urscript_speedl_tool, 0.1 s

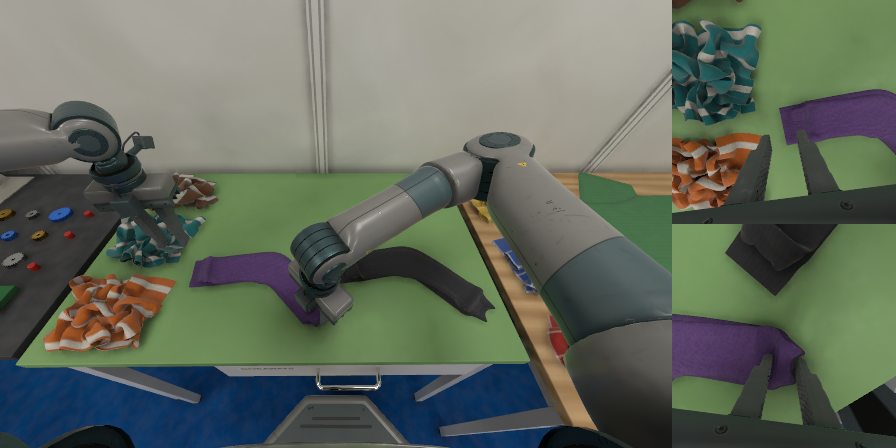R -38 555 227, -6 100 6, 69 9 -72, 32. L -368 443 348, 0 100 0, 99 0 11, 34. Base. Head 0 48. Camera 1370, 0 75 67, 100 0 0

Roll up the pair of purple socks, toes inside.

speedl(in_tool([-0.001, -0.020, -0.001, 0.11, -0.02, 0.00]), a=5) # right
rq_move(200) # right
speedl(in_tool([0.000, 0.000, 0.000, 0.00, 0.00, 0.00]), a=5) # left
rq_move(187) # left
set_base([0.000, 0.000, 0.00])
set_head([0.00, 0.00])
